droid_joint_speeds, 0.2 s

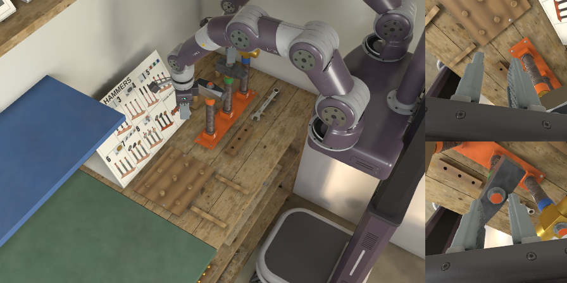R joints -12 47 24 70 0 39 153, 527 -88 321, -1 0 -100, 63 -77 -1, 32. L joints 1 38 45 57 0 40 -142, 525 197 306, 0 0 -100, 63 -78 0, 32. Torso joints 942. Base. Camera -85 1026 1452, 32 -53 -79, -85 -53 1

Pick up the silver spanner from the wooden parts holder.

[0.23, -0.52, 0.25, 0.57, 0.33, -0.21, -0.88, 0.66, 0.00, -0.02, 0.01, 0.02, 0.00, -0.01, 0.01, 0.66, 0.000, 0.000, 0.000, 0.00]
